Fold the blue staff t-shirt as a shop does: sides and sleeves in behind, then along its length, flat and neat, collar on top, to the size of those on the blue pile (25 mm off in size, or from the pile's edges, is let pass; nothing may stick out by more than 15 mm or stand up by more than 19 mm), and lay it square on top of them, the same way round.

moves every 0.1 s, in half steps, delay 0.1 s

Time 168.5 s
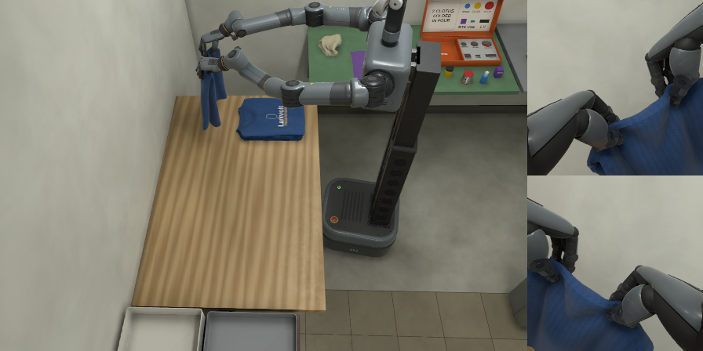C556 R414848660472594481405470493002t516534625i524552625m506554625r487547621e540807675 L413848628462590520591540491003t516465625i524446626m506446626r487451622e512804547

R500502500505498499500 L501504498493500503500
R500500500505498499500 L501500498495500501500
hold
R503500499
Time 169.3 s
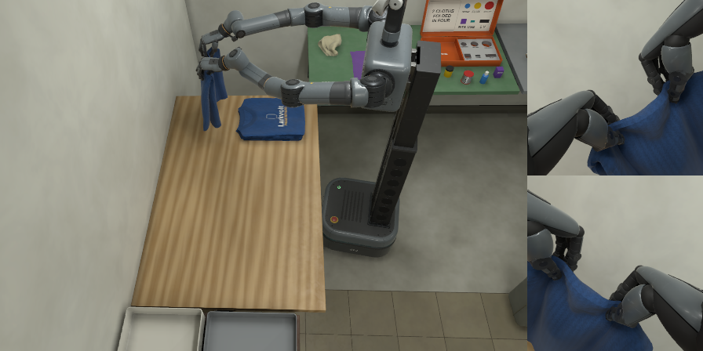C556 R414849660473595485405471491002t516534625i524552625m506554625r487547621e539806673 L413848628460590516590542489003t516465625i524446626m506446626r487451622e512804548

L501498498
hold
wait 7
R500504500502500501500 L500506500499502502500
R500512500503500499500 L502514501496502502500
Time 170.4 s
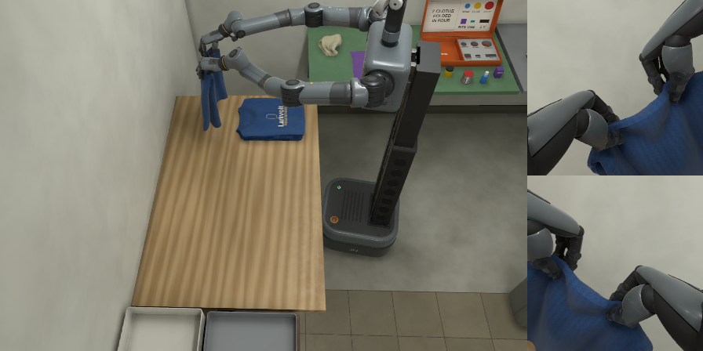C556 R414849660473595485405471491002t516534625i524552625m506554625r487547621e539806673 L413848628460590516590542489003t516465625i524446626m506446626r487451622e512804548

R502520501504498500500 L502520501495500501500
R502520501504498500500 L502520501495500501500
R501522503505498499500 L502522501495502501500
R499522502505498499500 L502522501495502501500
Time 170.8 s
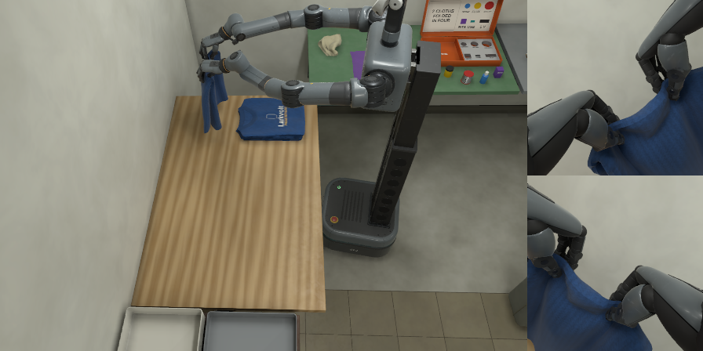C556 R414853660473595488405472489002t516534625i524552625m506554625r487546621e539808672 L413853628459590513590542486003t516465625i524446626m506446626r487451622e513806549

R501526498504500500500 L500526500e503508511
R500528500 L500530500e502510513
R502534501 L502532501499500502500
R504536500 L503536499
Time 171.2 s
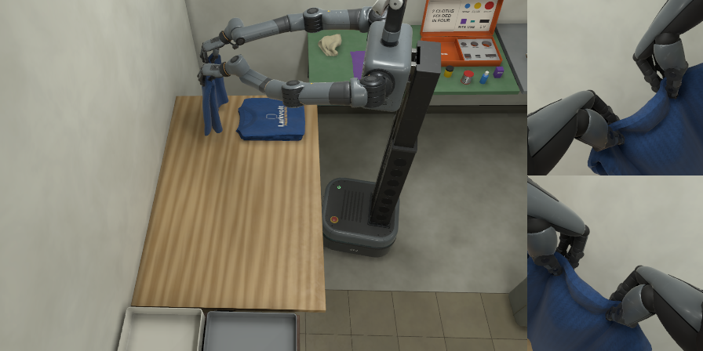C556 R414859660473596490405472488002t516534625i524552625m506554625r487546621e539810669 L413859629459591512589542485003t516465625i524446626m506446626r487451622e513809551

R504538500 L505538499
R505536499 L507538500
R510534499 L508532498
R512528500 L512526500
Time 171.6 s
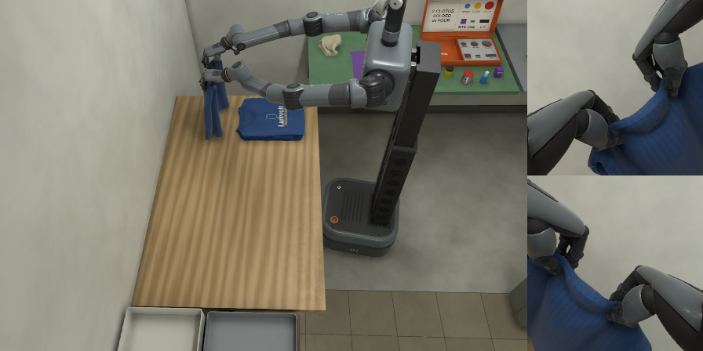C556 R415868660473596490405472488002t516534625i524552625m506554625r487546621e539814667 L414867628459590511589543485003t516465625i524446626m506446626r487451622e514814553

R520520502e515508541 L521520501
R529516501501500498500e525504559 L531516500
R541512501e532506571 L540512499499500497500
R548512498 L548512498
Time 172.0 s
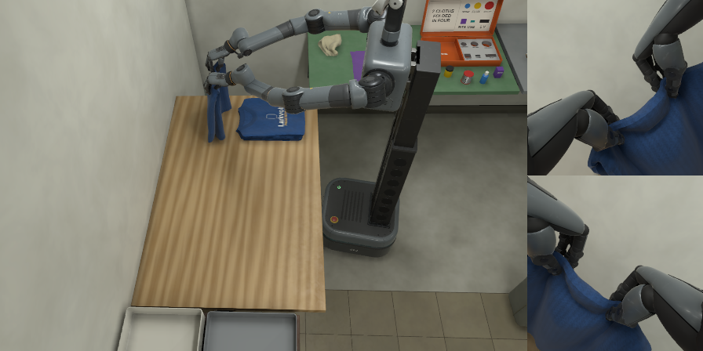C556 R419872660474596491405473488002t516534625i524552625m506554625r487546621e542816675 L419872628459590511589543485003t516465625i524446626m506446626r487451622e515816550

R552510499 L550510498e495494469
R552510499499500497500 L550510498
R549508499 L548510498499500497500
R547508500 L546510497
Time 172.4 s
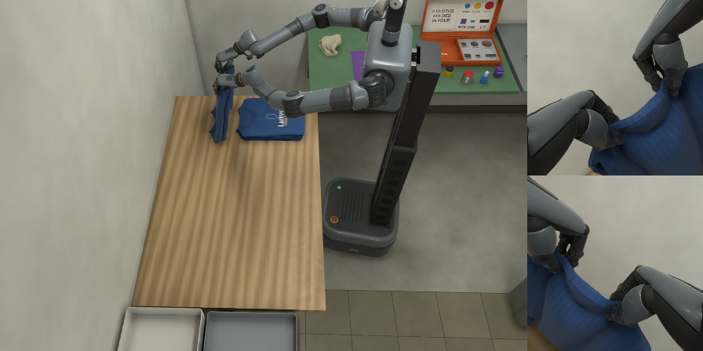C556 R430875660475596491404474488002t516534625i524551625m506554625r487546621e551819689 L430874628460591511590542485003t516465625i524446626m506446626r487451622e514815543

R545510499499498497500 L546510497499500497500
R545510499 L546510497
R545510499499500497500 L545510499499500497500e500496484
R547510500 L545510499
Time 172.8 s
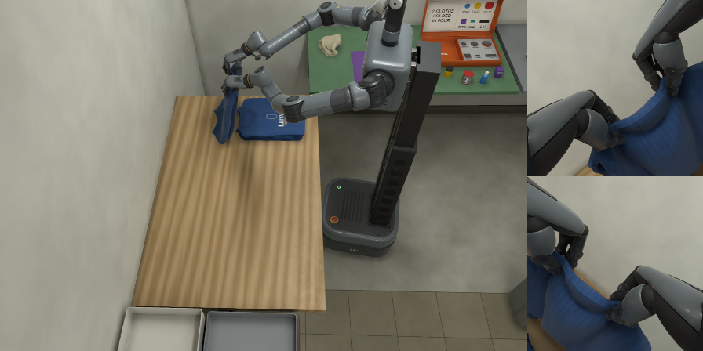C556 R440877660476597490404475487002t516534625i524551625m506554625r487546621e558821696 L440877628461592511590540485003t516465625i524446626m506446626r487451622e514816539

R545508499499500497500 L545510499499500497500
R545510499 L545510499
R542512500501500498500m500489495 L543510498499500497500
R542512500501500498500e527498521 L540510499
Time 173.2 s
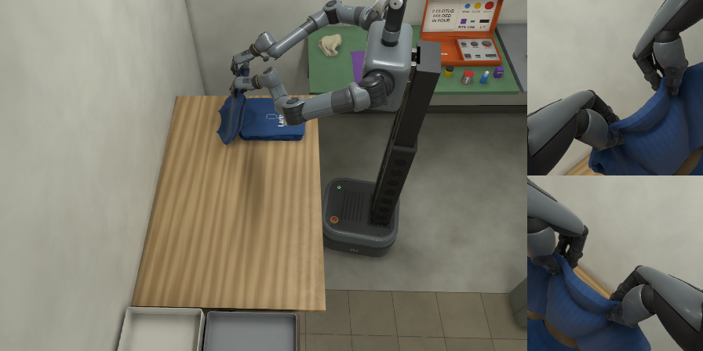C556 R450880660477597490404476488002t516534625i524551625m506554625r487546621e565823702 L449879628463592511591539485003t516465625i524446626m506446626r487451622e514817536

R540512499e525494520 L540512499
R539514500499500497500e527504516 L540516499501500498500
R539514500 L538516499
R538514499 L536514498499498497500e502504497
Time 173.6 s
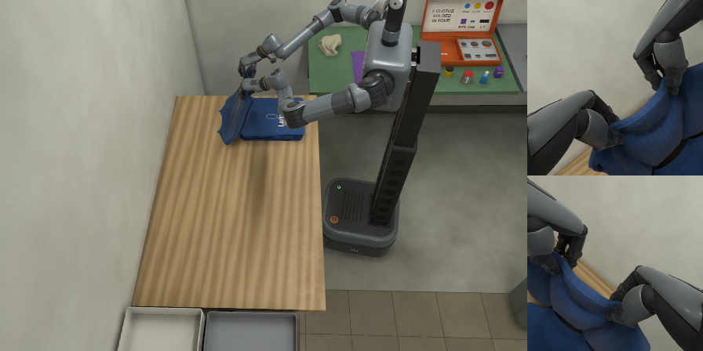C556 R459883660478597490403477488002t516534625i524551625m506553625r487546621e572824706 L458882628464593512591538485003t516465625i524446626m506446626r487451622e515819533

R536514498 L536514498e502504497
R534516497t505536484 L535514500e503508499
R532516501 L533516499501500498500e504510498
R531514500498500499500 L532514498
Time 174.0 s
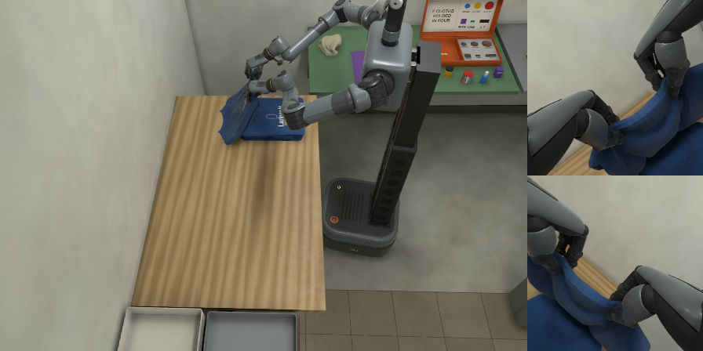C556 R466886659479597490403477488002t516534625i524551625m506553625r487546621e578826709 L466885628465593511592537485003t516465625i524446626m506446626r487451622e516821533

R531514500 L532514498
R529514499 L529514499
R526514499 L526514499501500498500
R523514500498502499500 L523514500
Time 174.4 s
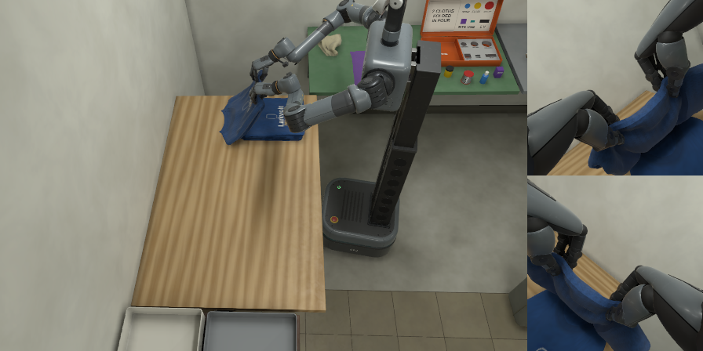C556 R473889659479597489403478488002t516534625i524551625m506553625r487546621e583828710 L472888628466593512592536486003t516465625i524446626m506446626r487451622e517823532

R522512499 L522512499
R521510501 L520512498
R519510500 L517510499
R514508499 L516508500501498498500e501502503
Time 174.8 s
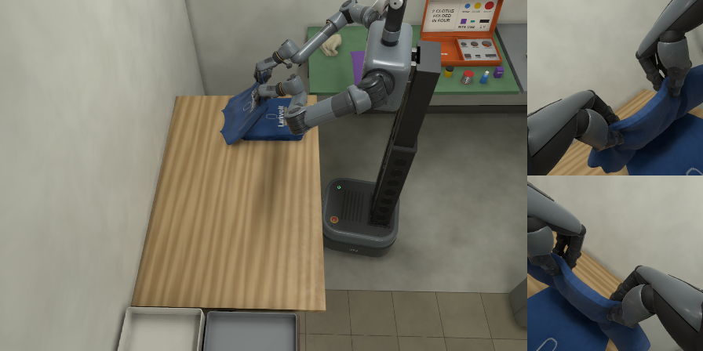C556 R477892659479597488403478489002t516534625i524551625m506553625r487546621e587829711 L476891627466593512592536486003t516465625i524446626m506446626r487451622e518825532

R509504501
L503500499500500500500
hold
hold
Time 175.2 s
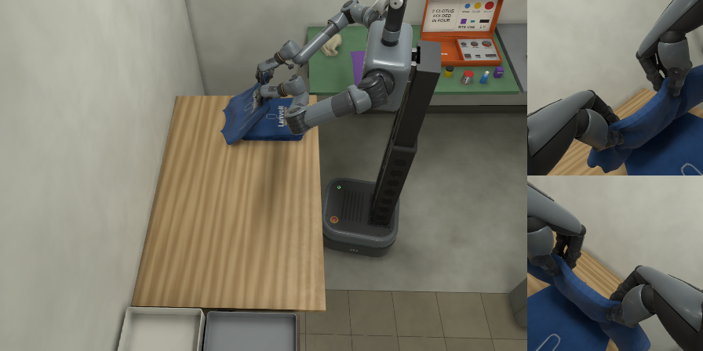C556 R479893659479597488403478489002t516534625i524551625m506553625r487546621e588830711 L478892628466593513593535486003t516465625i524446626m506446626r487451622e518826532

hold
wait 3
R505504499 L505504499
R512510500 L512508500
R516512500 L516512500
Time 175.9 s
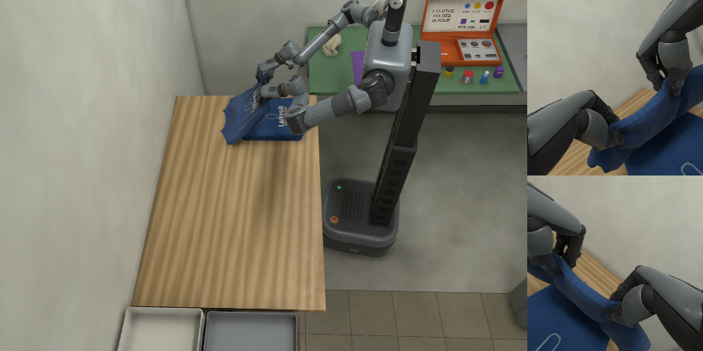C556 R479893659479597488403478489002t516534625i524551625m506553625r487546621e589830711 L479893627466593513593535486003t516465625i524446626m506446626r487451622e518826532

R519514500 L517514499
R519516500 L520518498
R522520499 L522518499
R523520500499500502500 L523520500
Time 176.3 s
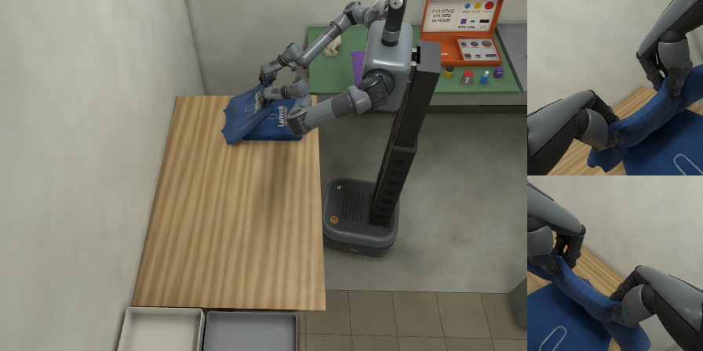C556 R483897659479597488403478489002t516534625i524552625m506553625r487546621e592832711 L482896627466593513593535486003t516465625i524446626m506446626r487451622e519828532

R526522499 L526522499
R526522499 L527522498503498499500e504512505
R528522500499502502500 L527522498
R528524500 L528524500
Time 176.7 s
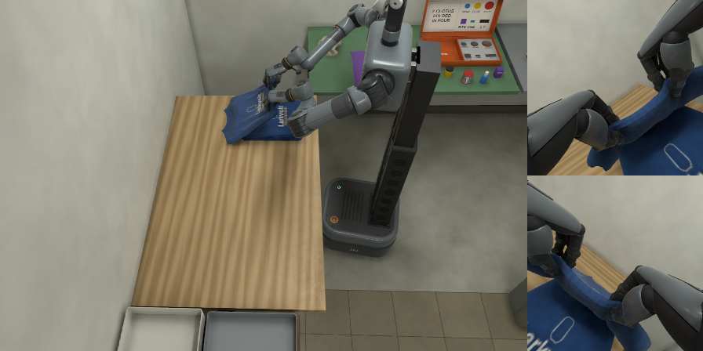C556 R488901659478597488403477489002t516534625i524552625m506553625r487546621e597835711 L488901627466593514593535487003t516465625i524446626m506446626r487451622e520832533

R529526499 L529526499
R531526500499500502500 L532526498
R531526500 L532526498
R532528501499502502500 L531528500502500501500
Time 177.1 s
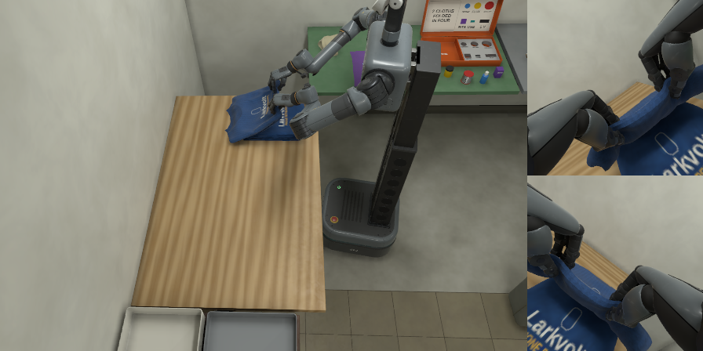C556 R495907659477596487404475490002t516534625i524552625m506553626r487547621e603840710 L494907627467593514593535488003t516465625i524446626m506446626r487451622e522836534

R532528501e534518490 L531528500e509518508
R531528500498500503500e532518489 L532528498503498499500e511516509
R531528500498500503500 L532528498503498499500
R532530501498502503500 L531530500502500501500
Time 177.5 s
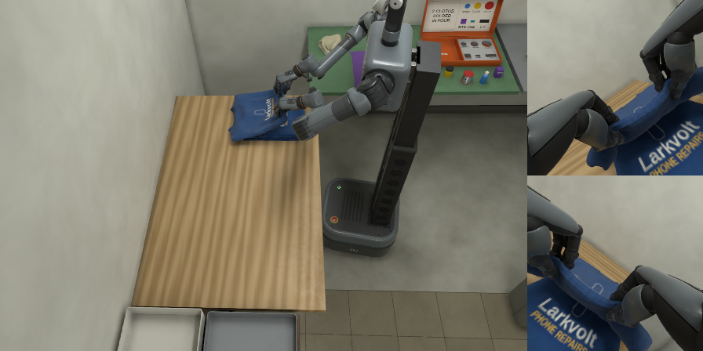C556 R501913659475596486404474491002t516534625i524552625m506553626r487547621e611844708 L501913627466593515593536489003t516465625i524446626m506446626r487451622e525840536

R531530500498502503500 L531530500503500502500
R531528500498500503500 L529526499503498502500
R529526499495500504500 L530526497503498502500
R528526500495502504500 L529524499503500502500
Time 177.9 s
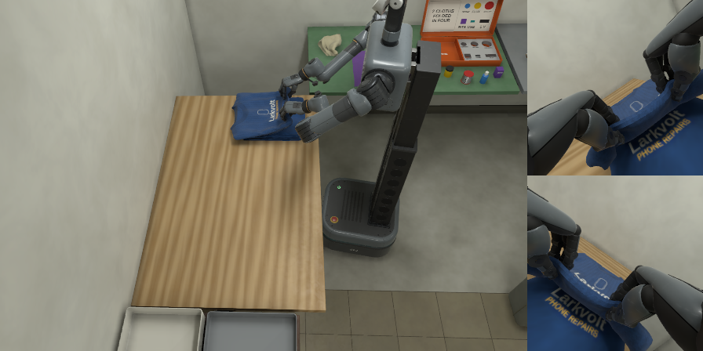C556 R508919659472595484405471492002t516534625i524552625m506553626r487547621e619849703 L507919627465592517592537490003t516465625i524446626m506446626r487451622e528845537

R528524500495502504500 L529524499504500500500e512516507
R528520500497502505500 L526522499506498501500e511514509
R528520500497502505500 L526520499
R526518499495502504500 L526516499504500500500
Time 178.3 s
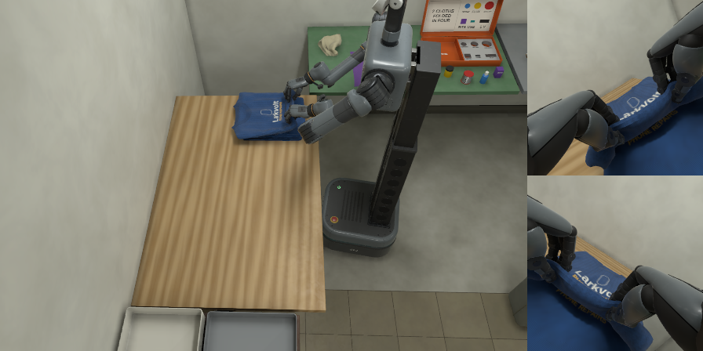C556 R514924659469593481406467495002t516534625i524552625m506553626r487547621e628854696 L513924627464591520592539492003t516465625i524446626m506446626r487451622e531849539

R523516500495500504500 L524514498504500500500
R521514501496500502500 L522514499506498501500
R519512500496502502500 L519512500
R518510501496502502500 L517510499504500500500
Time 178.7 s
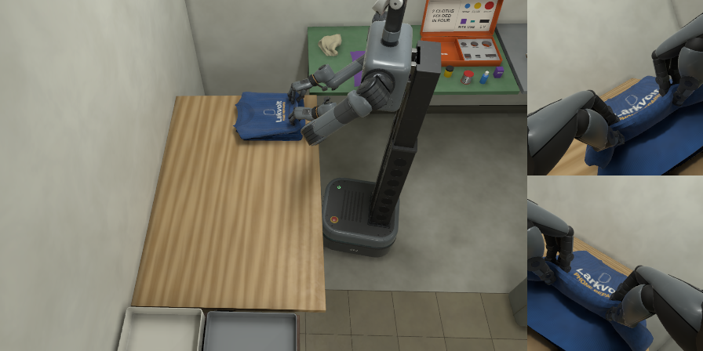C556 R519928658466592478406465496002t516534625i524552625m506553626r487547621e635858689 L518927627463590523592540494003t516465625i524446626m506446626r487451622e534852539

R516508500496502502500 L514508499504500500500
R510506499 L510506499
hold
L500500500
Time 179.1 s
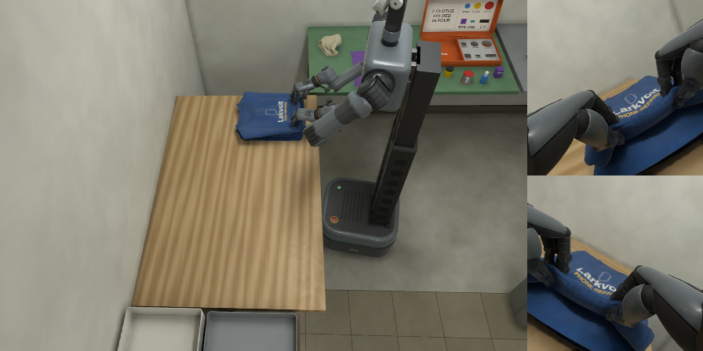C556 R521929658465591477407463498002t516534625i524552625m506553626r487547621e639859684 L521929627462589525592540495003t516465625i524446626m506446626r487451622e536854539

hold
hold
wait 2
R503498499t504531487i499485493m500493495r500500499 L503498499t504469487i499515493m500508496r500502498
R504498500t502511495i500502499m500507498r499510501 L506498501t502489495i500499498m500494499r499493500
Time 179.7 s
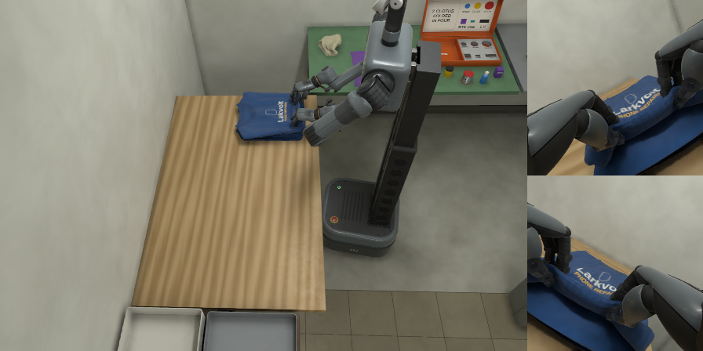C556 R521929658465591477407463498002t516534625i524552625m506553626r487547621e639859684 L520929627462589525592540495003t516465625i524446626m506446626r487451622e536854539

R507498500t501487499i502522501m500519500r498526502 L507496500t501513499i502480500m500481500r498475501
R509496501t500476500i502525500m500522500r497529501 L507496500t501523499i502477500m500477499r498474500
R507496500t500473500i502523499m500518500r498521499 L507496500t501527499i502480499m500480499r498479499
R505496499t500485499i501513498m500512499r499508498 L507498500t500516499i501488499r499491498
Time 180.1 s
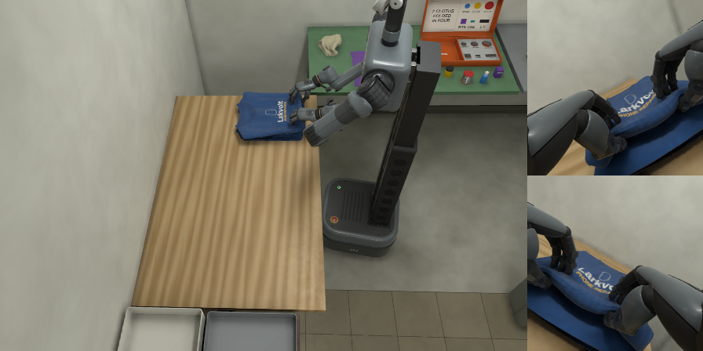C556 R523929658465591477407464498036t517520625i526573626m506573625r485573623e641859684 L522928627462589525592540495036t517479624i526426626m506426625r485427622e536854539

R505498499t500496499r499505499 L507498500t500505500r499494499
R506498501t500501500i500502500 L507498500t500499500i500498500m500499500
R506498501 L507498500501500498500e498496503
R507498500 L507500500
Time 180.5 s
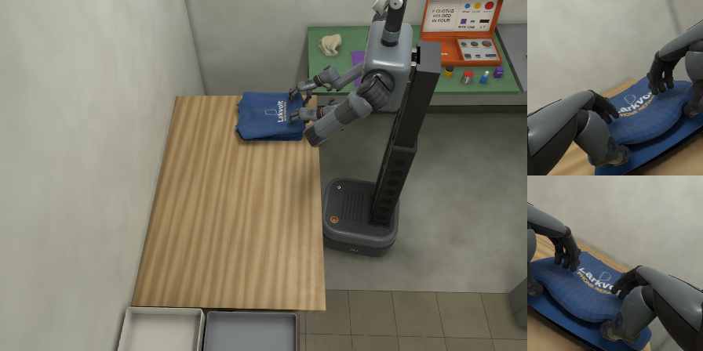C556 R524928658465591477407464498053t517512624i527581625m506581624r484580621e642858684 L523927627463589525592540495053t517488624i527419625m506419624r484419621e537854539

R507498500498500499500 L507498500
R507498500 L505498499501500498500
R507500500 L505498499
R506500501 L507498500499498497500
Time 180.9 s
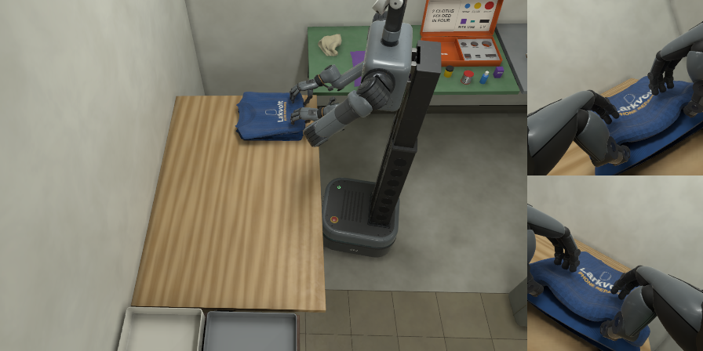C556 R526928658465591476407464499053t517512624i527581625m506582624r484581621e643857684 L525927627464590526592539496052t517488623i527419625m506419624r484419621e536854539

R506498501498500499500 L508498498499498497500
R507498500 L507500500502500497500
R507498500498500499500 L505500499
R507498500 L505500499501500498500
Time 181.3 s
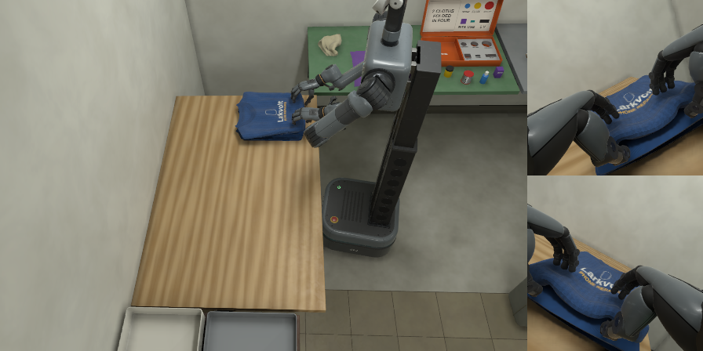C556 R527928658466591475406465499052t517512624i527581625m506582624r484581621e644856684 L527927627465590526593537496052t517488623i527419625m506419624r484419621e537854539

R507500500498500499500 L507500497500500496500
R506498501 L507496497
R506488506499502497500 L505486496499498497500
R504474509501502494500 L502476492499498495500
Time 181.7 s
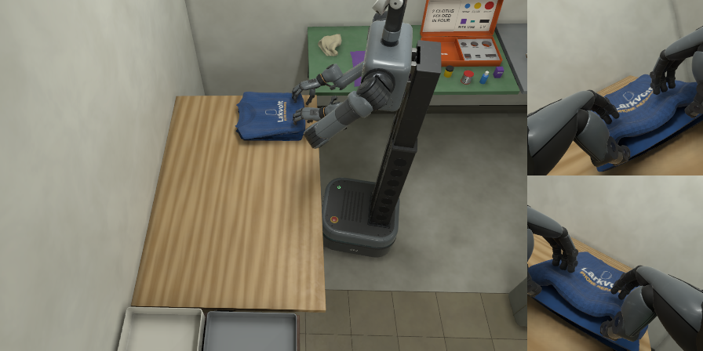C556 R529927659467591475406465499052t517512624i527581625m506582624r484581621e645856685 L528926626467591526594535496052t517488623i527419625m506419624r484419621e537854537

R501466510504502493500 L502466489497498493500e485486486
R498462511504502493500 L500462488495498492500e483484485
R497458512502502492500 L499460486495496492500e485484482
R498456515503504490500 L496456484496496491500e485482479
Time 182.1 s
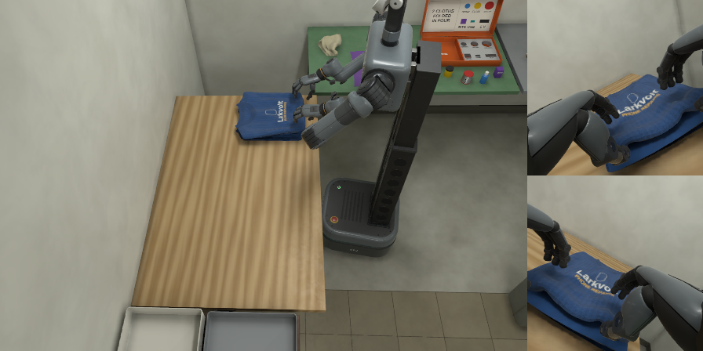C556 R529919661471593477405470500052t517512624i527581625m506582624r484581621e644849694 L528919624472593523595530497052t517488623i527419625m506419624r484419621e534852534

R498456515506502490500 L494454483496498491500e484478476
R494454518506500490500 L491456480494500490500
R492454521504500489500e458428559 L487456478494500490500
R489454522504500489500e455426552 L484454476493500489500
